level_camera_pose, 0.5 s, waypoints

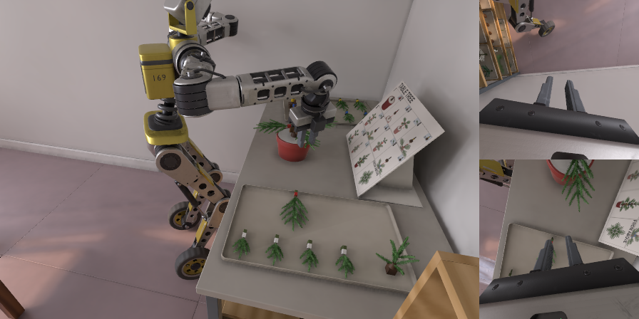R 197 398 687, 5 96 27, 95 -13 30, 25. L -327 362 1585, -9 98 -15, -86 0 50, 25. Base. Camera 1376, 1 56 83, 100 -1 0
R549600422505596527595487530025 L418590646491598485414500550025 B500500500

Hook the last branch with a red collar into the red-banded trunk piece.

R547624409503593536598504481025
